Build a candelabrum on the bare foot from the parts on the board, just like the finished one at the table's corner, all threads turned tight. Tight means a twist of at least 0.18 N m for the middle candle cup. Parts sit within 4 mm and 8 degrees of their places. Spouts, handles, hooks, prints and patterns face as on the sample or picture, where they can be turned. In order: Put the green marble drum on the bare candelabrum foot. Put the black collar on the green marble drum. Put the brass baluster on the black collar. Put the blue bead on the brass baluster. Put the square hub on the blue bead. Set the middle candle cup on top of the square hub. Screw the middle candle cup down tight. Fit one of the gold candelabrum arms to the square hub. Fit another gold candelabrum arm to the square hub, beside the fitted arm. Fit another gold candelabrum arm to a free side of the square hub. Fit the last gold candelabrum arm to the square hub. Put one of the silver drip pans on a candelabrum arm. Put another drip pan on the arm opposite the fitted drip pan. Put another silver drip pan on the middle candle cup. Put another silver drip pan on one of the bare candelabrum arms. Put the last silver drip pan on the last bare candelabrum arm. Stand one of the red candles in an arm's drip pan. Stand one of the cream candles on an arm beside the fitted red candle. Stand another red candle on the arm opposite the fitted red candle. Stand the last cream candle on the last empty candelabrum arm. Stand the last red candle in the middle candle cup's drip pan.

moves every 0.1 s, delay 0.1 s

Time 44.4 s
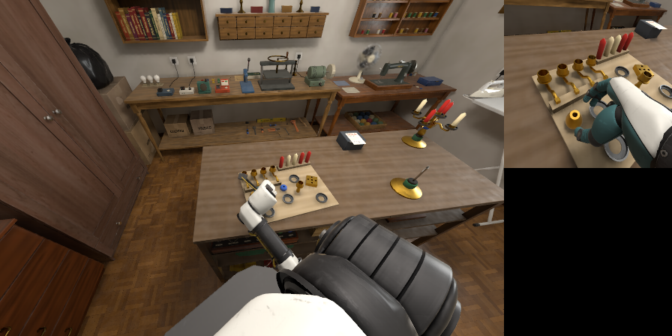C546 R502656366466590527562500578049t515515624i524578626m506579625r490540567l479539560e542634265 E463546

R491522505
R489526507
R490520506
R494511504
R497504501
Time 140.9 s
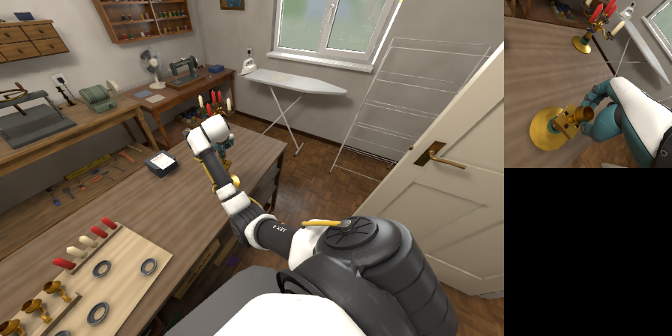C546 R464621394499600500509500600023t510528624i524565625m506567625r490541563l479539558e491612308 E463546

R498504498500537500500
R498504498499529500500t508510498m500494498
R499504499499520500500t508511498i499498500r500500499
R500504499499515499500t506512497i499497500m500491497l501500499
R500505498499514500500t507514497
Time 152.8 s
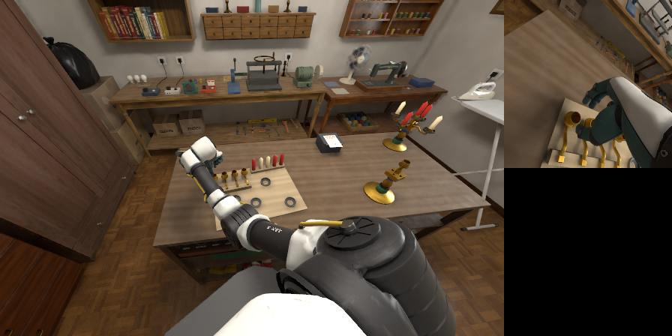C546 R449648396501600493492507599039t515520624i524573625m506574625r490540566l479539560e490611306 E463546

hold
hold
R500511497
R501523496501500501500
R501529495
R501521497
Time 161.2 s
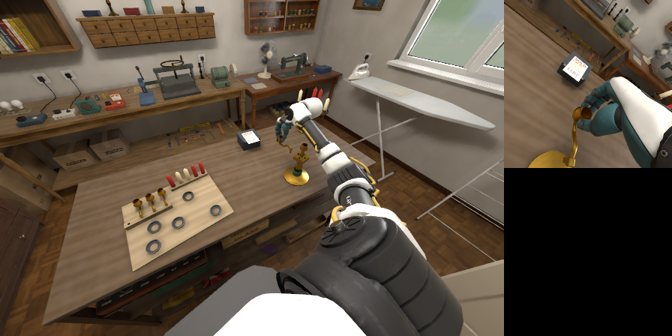C546 R535620426494600503451495587019t515530627i522565628m503561628r490540566l479539560e567590327 E463546

R506496500
hold
R499498498
hold
hold
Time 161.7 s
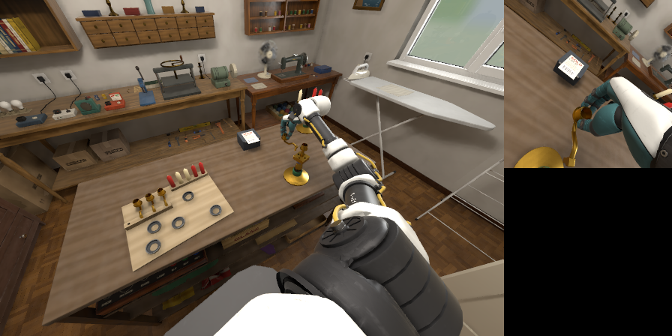C546 R538620427493600503450494586019t515530627i522565628m503561628r490540566l479539560e568589327 E463546

hold
hold
R499499498
hold
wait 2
R504499494
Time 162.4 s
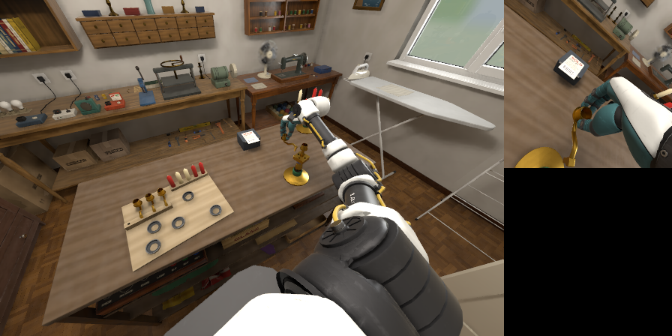C546 R538620427493600503450494586019t515530627i522565628m503561628r490540566l479539560e568589327 E463546

R508500490500499499500
R510501488
R508501489
R504502493
R501502496
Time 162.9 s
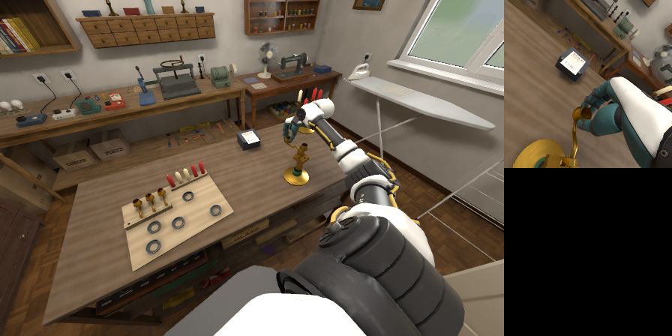C546 R542622423494600503449494586019t515530627i522565628m503561628r490540566l479539560e575586324 E463546

R499502498
R499501499
R499502499
R499503498
R500504498
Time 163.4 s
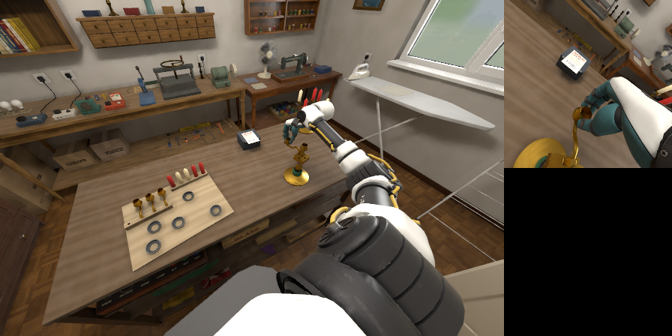C546 R542624423494600503449495586019t515530626i522566628m503561628r490540566l479539560e575586323 E463546

R500505498
R500506499
R499506499
R499505498501500501500
R500504498
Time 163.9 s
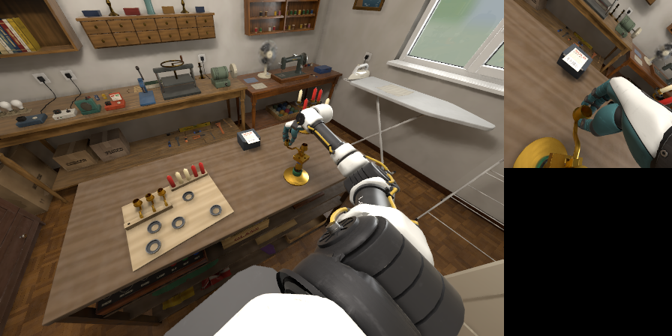C546 R542627423494600503449494586018t514532626i522568628m503562628r490540566l479539560e575588323 E463546

hold
R500502498
hold
hold
hold
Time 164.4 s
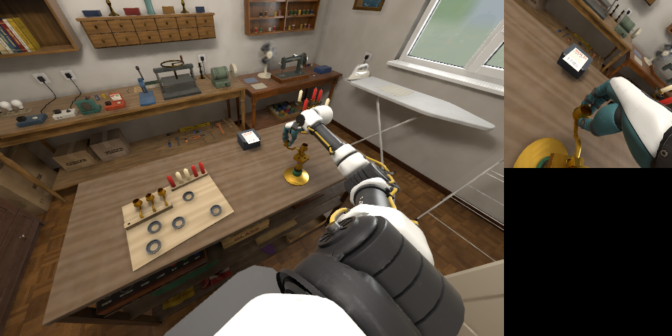C546 R542627423494600503449494586018t515533626i522569628m503562628r490540566l479539560e575588323 E463546

R500493498
R500486498
R500480498
R499480498
R499485498
hold
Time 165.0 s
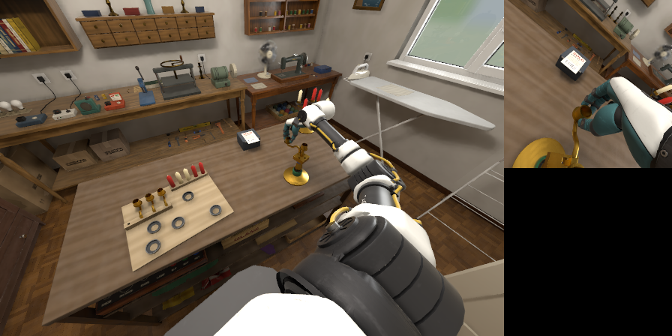C546 R542621423494600503449494586018t514532626i522568628m503561628r490540566l479539560e577584323 E463546

hold
hold
R495497505503500505500
R490497511506500509500
R491497509505500507500
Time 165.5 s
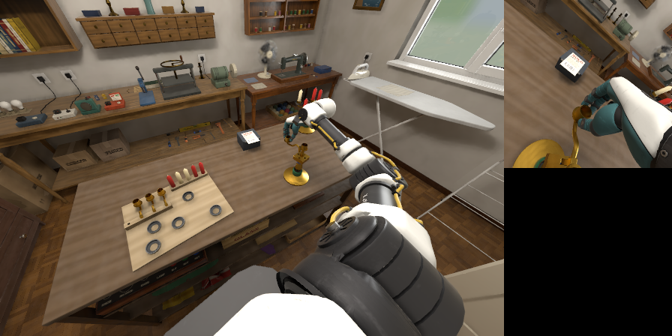C546 R541620425489599506450489586018t514532626i522568628m503561628r490540566l479539560e576585324 E463546

hold
hold
hold
hold
R504500493501500501500
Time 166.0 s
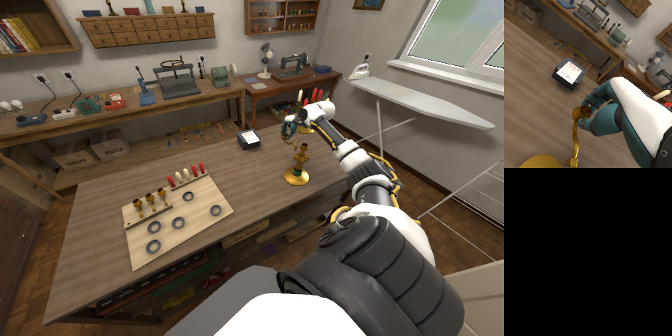C546 R539620427485598509450485585018t514532626i522568628m503561628r490540566l479539560e575585324 E463546

R508502489502499503500
R510503487
R508502489
R503502493
R500502497
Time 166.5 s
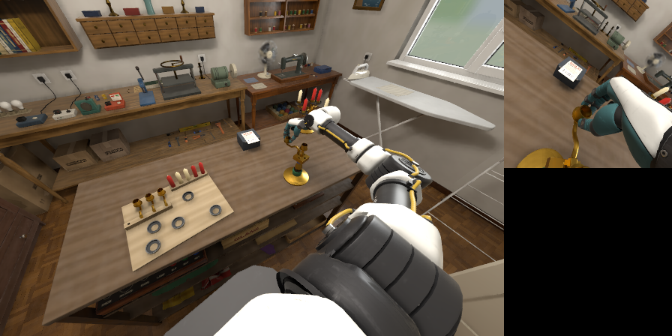C546 R542622423483598511450482584018t514532626i522568628m503561628r490540566l479539560e584577320 E463546

R499502499
R499502499
R499502498
R499503498
R499504498
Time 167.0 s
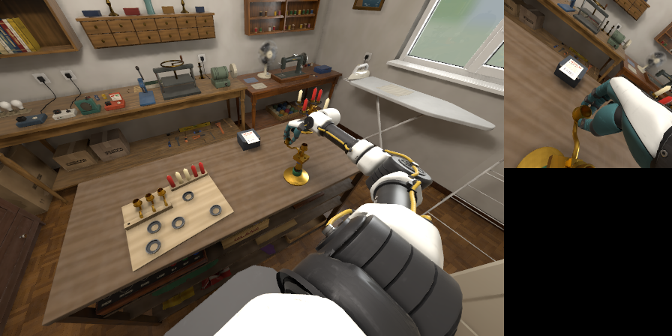C546 R542624423483598511450482585018t514532626i522568628m503561628r490540566l479539560e584579319 E463546

R499504499
R499504499
R499504499
R499504498501500500500
R500504498501500501500
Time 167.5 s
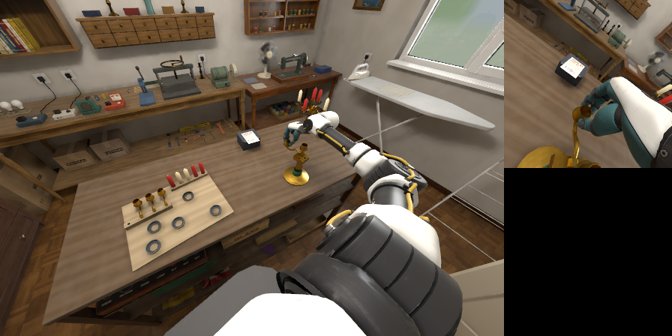C546 R542627423483598511450482584018t514532626i522568628m503561628r490540566l479539560e583581319 E463546

hold
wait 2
Rt499502499i499492499m501494498
R499498498t500499500i500499500m500499500
Rt500498500i499502500m500502500
R500498498t500497499i499504499m499504499
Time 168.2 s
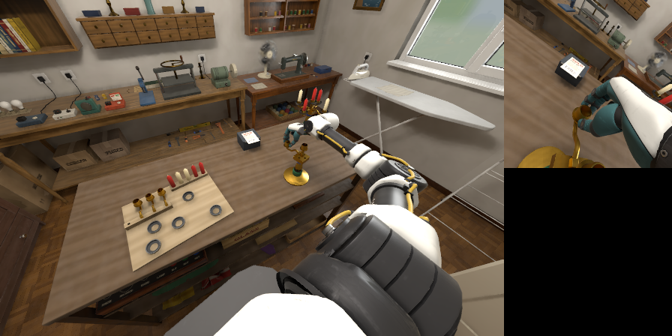C546 R542628423482598511450481584021t514530626i522569629m503562628r490540566l479539560e584581319 E463546

Rt500492499i499507498m500509498
Rt501489499i501508497m502513498
Rt501493499i502505496m503507498
Rt500498499i502499498
Ri501496500m502498499
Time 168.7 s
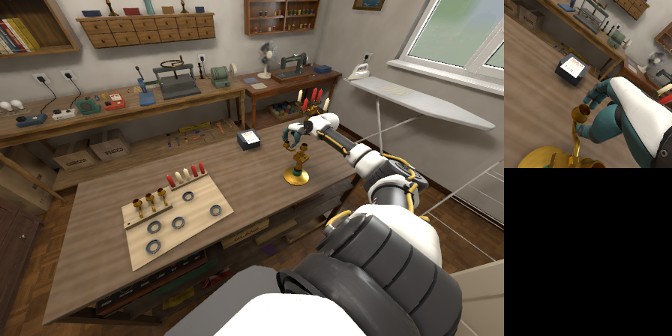C546 R543628423482598511450481584040t515520625i523577625m505574626r490540566l479539560e583581319 E463546

Rt500501500i501496501
R499497498
Ri500498500
Ri500499500
hold
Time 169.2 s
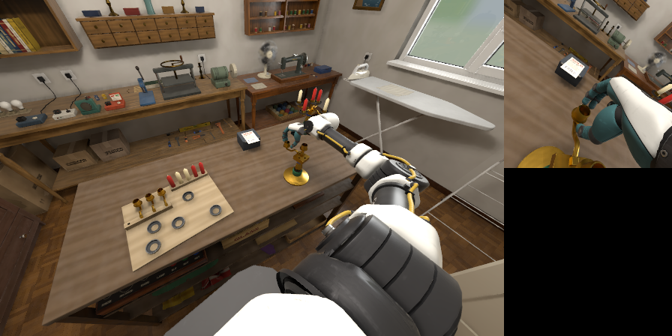C546 R542628422482598511450481584036t515521625i524572625m506572625r490540566l479539560e584581319 E463546

R499498499
R500492498t500498500i500501500m500502500
R502482497
R493480493500501499500
R473489489499502498500
R456501486498503497500
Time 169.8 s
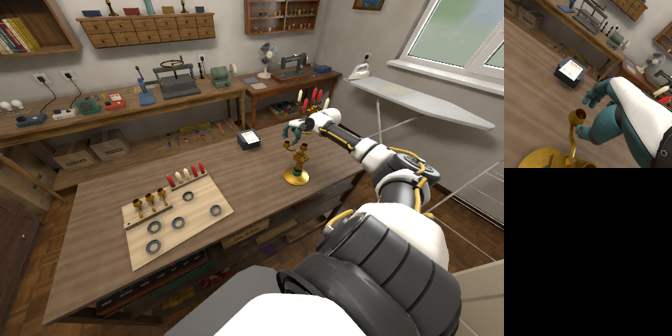C546 R539623421483598511451482585039t515520625i524573625m506574625r490540566l479539560e586577319 E463546

R449508487497504497500
R454510489498504497500
R462508491498503498500
R476504494499502499500
R489501496
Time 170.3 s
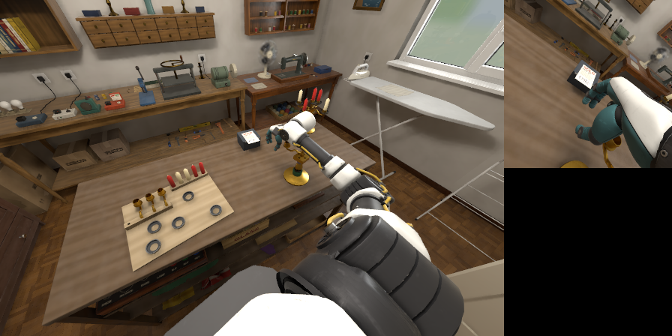C546 R520627416487599508455487588040t515519625i524573625m506574625r490540566l479539560e571597319 E463546

hold
hold
hold
hold
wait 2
R500499499
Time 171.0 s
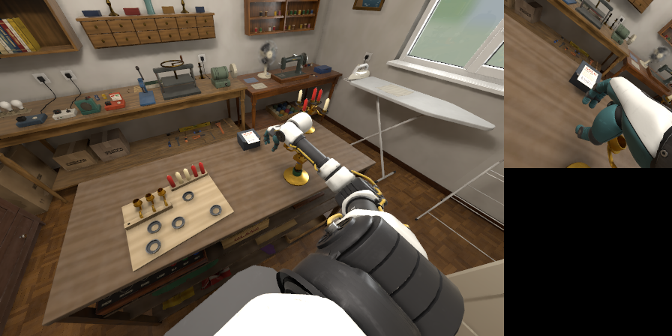C546 R519627416487599508455487588040t515519625i524573625m506574625r490540566l479539560e571598319 E463546

hold
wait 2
B501502504
B503509516
B506518534
B508528551
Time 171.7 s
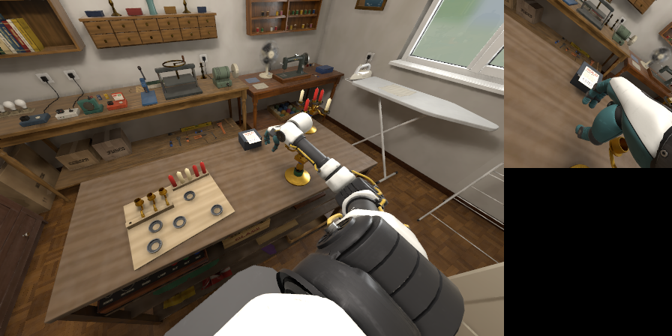C546 R518627415487599508455487588040t515519625i524573625m506574625r490540566l479539560e566598319 E463546

B510534562
R495498499500500499500 B511538568
B512538568
B510535563
B508529553
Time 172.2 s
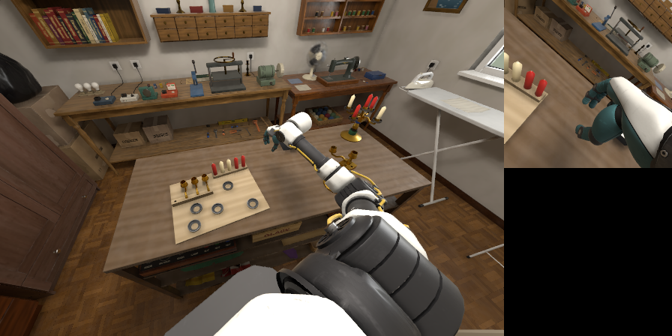C546 R519627415488599508455487588040t515519625i524573625m506574625r490540566l479539560e568598320 E463546

B506520538
B504510520
hold
hold
hold
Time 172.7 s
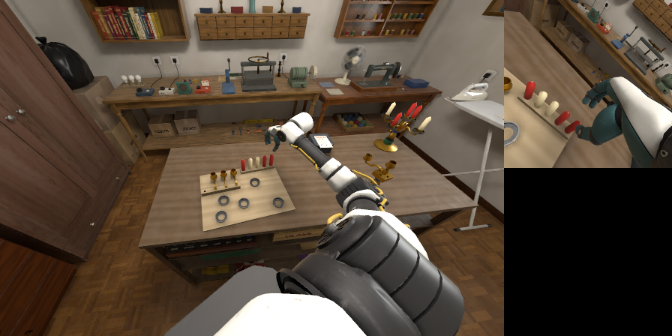C546 R520627416488599508455487588040t515519625i524573625m506574625r490540566l479539560e572598319 E463546

hold
hold
hold
hold
hold
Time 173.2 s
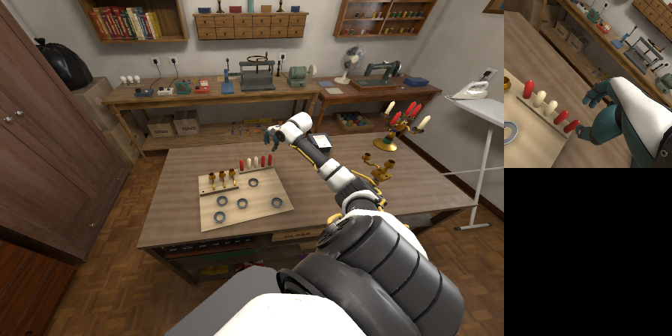C546 R519627416488599508455487588040t515519625i524573625m506574625r490540566l479539560e571598319 E463546

hold
hold
R483503495499501499500
R466507491498503498500
R448512487498504497500
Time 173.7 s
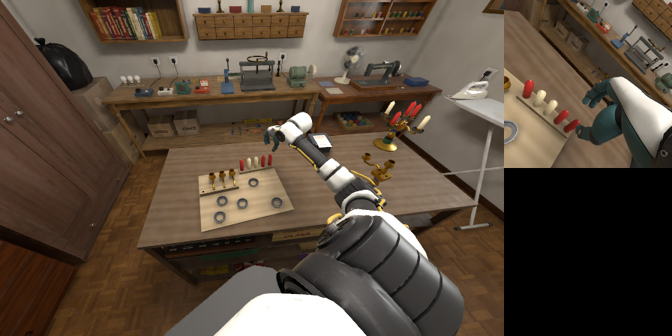C546 R515628415488599507456488589040t515519625i524573625m506574625r490540566l479539560e563603319 E463546

R442513486497505497500
R437515484497505497500
R438515485497505496500
R438516484497505496500
R438515484496505496500
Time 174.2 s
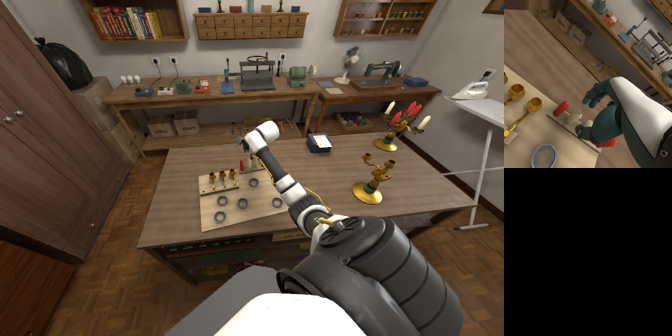C546 R487636408494600503463495593040t515519625i524573625m506574625r490540566l479539560e527617315 E463546

R438515484496505497500
R439515484497505497500
R440515485497505497500
R444514485497505497500
R453510488498504498500
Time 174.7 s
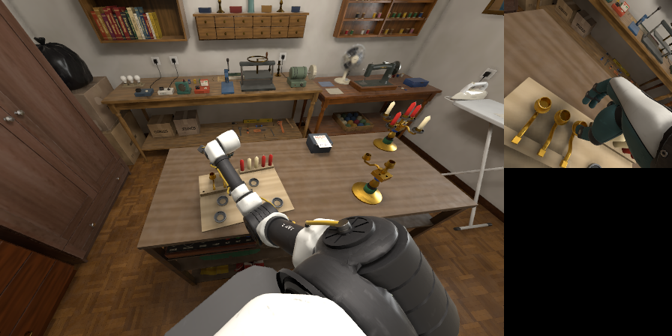C546 R457645401499600496471503596040t515519625i524573625m506574625r490540566l479539560e497614310 E463546

R466508490498503498500
R483503495
R494500497
hold
hold
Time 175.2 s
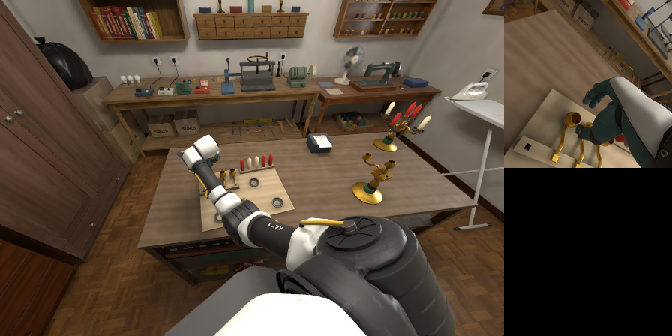C546 R446648398502600494475506597040t515519625i524573625m506574625r490540566l479539560e490610308 E463546

hold
R500511498
R501524497
R502529496
R501521498501500500500
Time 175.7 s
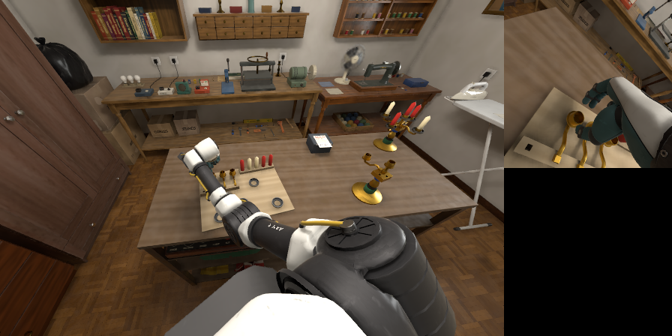C546 R446654397502600494475506597040t515519625i524573625m506574625r490540566l479539560e491612307 E463546

R500512498
hold
hold
hold
hold
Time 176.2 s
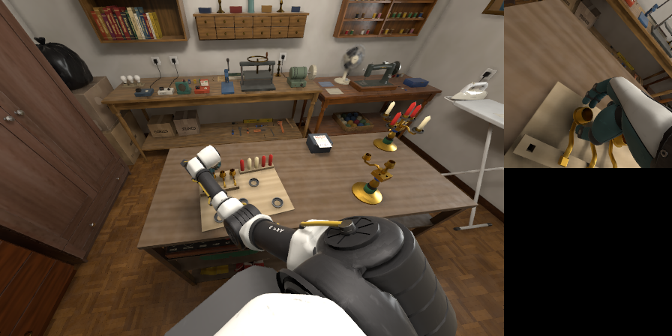C546 R446659397501600494475506597040t515519625i524573625m506574625r490540566l479539560e492612307 E463546

Rt501508500i497493500m498493500
Rt502516500i498492501m497491502
Ri499492501m498491502
Rt501510500i499491500m499490500
Rt501515498i499489499
Rt502521495i499488498m500492498
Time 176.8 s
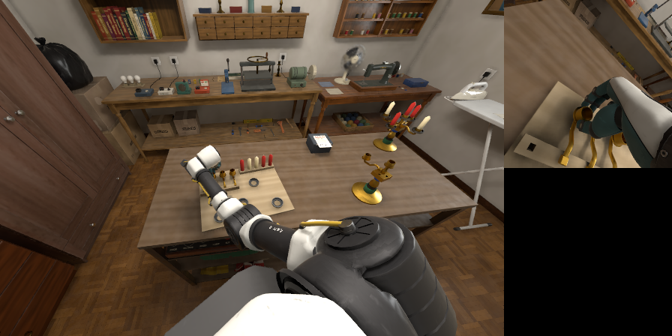C546 R446659397501600495475506597021t516528626i521565627m503563627r490540566l479539560e491612307 E463546

Rt502525493i499487497m501489496
hold
Rt501525492
Rt501526492
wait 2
R500492500
R500485500
R500479501
R499478500
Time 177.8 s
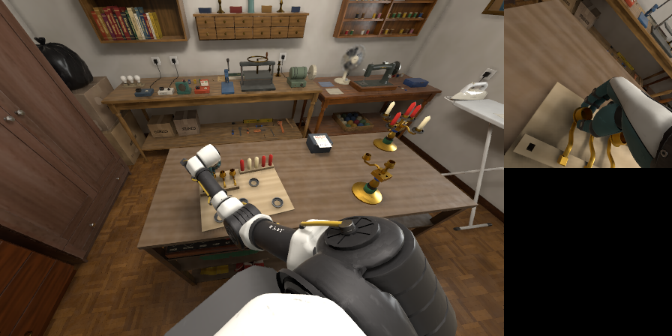C546 R446656397502600494475506597019t515529626i521564627m504562627r490540566l479539560e491612307 E463546

R499483500
hold
hold
hold
R511488500500503500500
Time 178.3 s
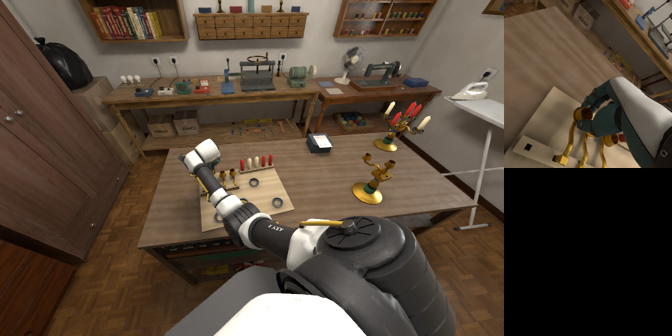C546 R446652398501600495475506597019t515529626i521565628m504562627r490540566l479539560e491612308 E463546

R523478502500506500500
R538472505501509501500
R546474506501511501500
R550476507501513500500
R548480506501513500500
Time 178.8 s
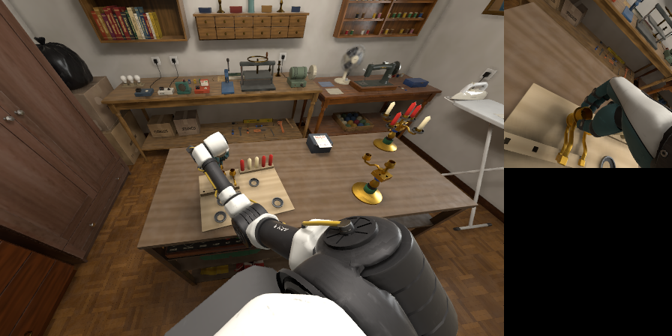C546 R462642400500600496488504599019t516529626i521565628m504562627r490540566l479539560e501615310 E463546

R539484504500511500500
R528488503500507500500
R515491501500504500500
hold
hold
